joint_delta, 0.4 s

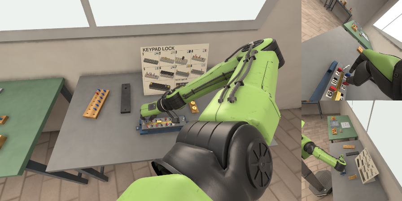R joints -50 93 126 -13 54, 358 -286 65, 20 -3 -98, 70 71 12, 7, tips 15 30 125, 16 59 125, 7 45 65, -10 42 57. Torso joints 756. Base. Head -46 52. Camera 103 -55 655, 43 -45 -78, -72 -70 0

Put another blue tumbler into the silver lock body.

R500499497504499496t500504499i500501500m500499506r500499505 T517 B500500500
